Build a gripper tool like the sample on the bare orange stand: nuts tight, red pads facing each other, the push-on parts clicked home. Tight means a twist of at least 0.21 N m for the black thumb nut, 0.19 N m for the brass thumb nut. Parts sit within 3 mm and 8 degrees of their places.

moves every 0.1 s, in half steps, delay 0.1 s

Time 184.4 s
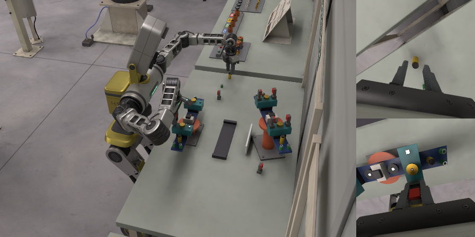C540 R481801599500600500470500405021e466752529 L563829743500600500546500411036e493777758

R500514500 L498532499
R500510500 L500518500
R500506500501500498500
hold
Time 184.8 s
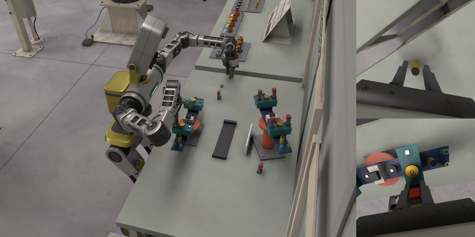C540 R481804599500600500470500405021e467754529 L563835743500600500546500411036e493778759

L501500498
hold
hold
hold
R499508502 L499500502500500500464
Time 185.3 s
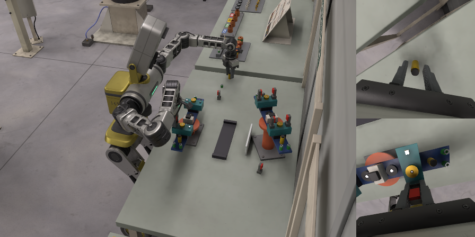C540 R481804599500600500470500405021e466754529 L563835743500600500546500411036e493778759

R499516502
R500520500
R500526500 L501498498
L501484498
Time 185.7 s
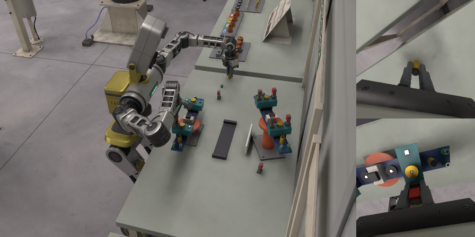C540 R481805599501600500469500405021e467754529 L563835743500600500546500411017e493778759

L499464494
R499512502 L487440476500496500500
R499502502 L474424454500494500500
R499500502 L458428431502492501500
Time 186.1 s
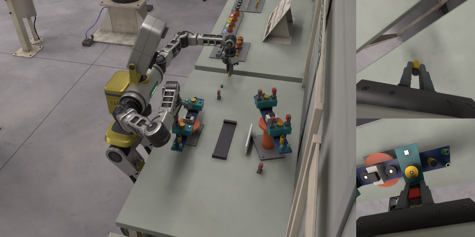C540 R481805599501600500469500405021e467754529 L561827740500600500547500412017e492777759

R499500502500500503510 L446442414502488501500
R500498503500500503509 L440456405499486502500
R502494501 L439466403497486500500
R500478500 L437474399499486502500
